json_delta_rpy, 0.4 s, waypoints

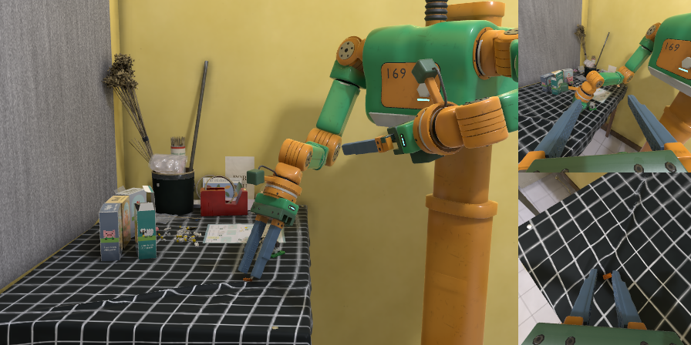R 452 -97 26, 49 1 -87, 1 -100 -1, 25. L 366 100 274, -29 -94 -20, -94 23 25, 80. Camera 1075 653 378, -64 -75 -18, -76 65 0

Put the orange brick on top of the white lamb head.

{"right": {"position": {"x": 0.6, "y": -0.1, "z": 0.8}, "rotation": {"roll": -0.2, "pitch": 0.1, "yaw": 0.0}, "grip": 0.43}, "left": {"position": {"x": 0.0, "y": 0.1, "z": -0.1}, "rotation": {"roll": 0.1, "pitch": 0.0, "yaw": 0.0}}}
